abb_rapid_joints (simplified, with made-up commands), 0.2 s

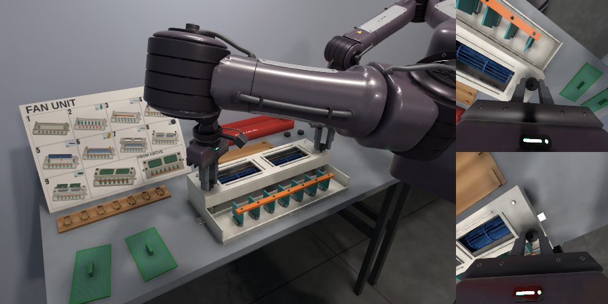R joints 112 32 -120 119 -65 8 -153, 398 -115 105, 0 0 -100, -56 -83 0, 26. L joints 107 53 -118 104 -74 7 156, 471 273 106, 0 0 -100, -28 96 0, 25. Torso joints 704. Base. Camera -39 653 569, 65 -56 -51, -65 -76 1
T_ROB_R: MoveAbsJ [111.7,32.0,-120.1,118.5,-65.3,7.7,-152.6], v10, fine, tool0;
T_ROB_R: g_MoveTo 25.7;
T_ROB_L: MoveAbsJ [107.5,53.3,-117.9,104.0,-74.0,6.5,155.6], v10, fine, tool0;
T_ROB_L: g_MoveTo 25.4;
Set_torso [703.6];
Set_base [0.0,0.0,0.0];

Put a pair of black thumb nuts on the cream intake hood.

T_ROB_R: MoveAbsJ [111.0,31.8,-120.5,118.2,-64.9,7.0,-152.7], v30, fine, tool0;
T_ROB_R: g_MoveTo 0.0;
T_ROB_L: MoveAbsJ [106.7,53.2,-118.0,103.5,-73.4,6.1,155.2], v30, fine, tool0;
T_ROB_L: g_MoveTo 0.0;
